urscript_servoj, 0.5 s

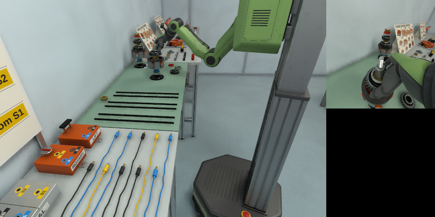R joints 30 8 103 -89 51, 637 -207 976, 30 34 -89, 74 -68 -1, 52, tips 18 2 125, 14 93 126, 7 45 63, -11 43 56. Torso joints 706. Base. Camera 16 907 1303, 40 -76 -51, -90 -44 -4
servoj([0.5254, 0.1399, 1.7955, -1.5612, 0.8857])
rq_move(117)
set_thumb([0.018, 0.002, 0.125])
set_index([0.014, 0.093, 0.126])
set_middle([0.007, 0.045, 0.063])
set_ring([-0.011, 0.043, 0.056])
set_torso([0.706])
set_base([0.000, 0.000, 0.0000])

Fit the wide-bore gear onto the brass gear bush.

servoj([0.4856, 0.1437, 1.7714, -1.4977, 0.8907])
rq_move(152)
set_thumb([0.016, 0.007, 0.125])
set_index([0.014, 0.088, 0.126])
set_ring([-0.011, 0.043, 0.055])
set_base([0.000, 0.000, 0.0007])
